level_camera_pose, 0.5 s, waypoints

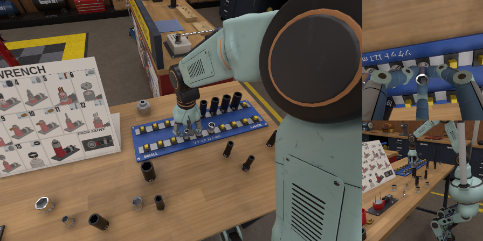R 21 520 396, 3 100 1, -93 2 38, 13, tips 0 -14 145, 13 8 144, -12 7 145. Base. Camera 566, 0 75 66, 100 0 0
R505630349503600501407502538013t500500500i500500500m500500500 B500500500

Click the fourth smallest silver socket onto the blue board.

R505631349503600501407502538000t500518490i478487485m523487484
